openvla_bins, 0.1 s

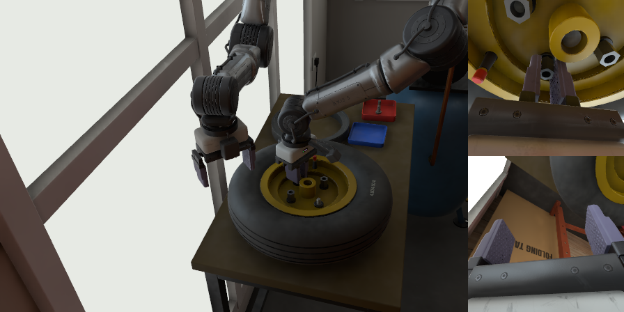R -17 27 939, 10 80 59, 90 -32 30, 94. L 159 45 1145, 9 80 59, -74 45 -50, 16. Camera 837, -10 -80 -59

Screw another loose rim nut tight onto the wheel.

128 128 128 128 128 128 254 128 128 128 132 165 155 0
